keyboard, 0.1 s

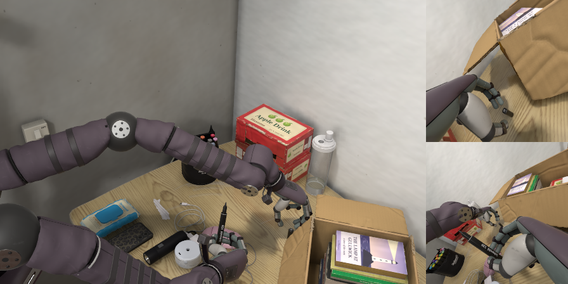R 29 830 744, -22 36 91, 96 22 15, 9, tips 15 30 140, 23 54 141, 6 54 140, -9 37 58, -23 36 52. L 237 947 912, 0 100 0, -100 0 -3, 30, tips 15 -20 139, 24 -64 141, 6 -64 141, -9 -32 70, -22 -32 63. Camera 1016, 1 58 81, 100 -1 0

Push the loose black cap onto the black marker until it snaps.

R> x9 L> d5 f6 index 0 1 0
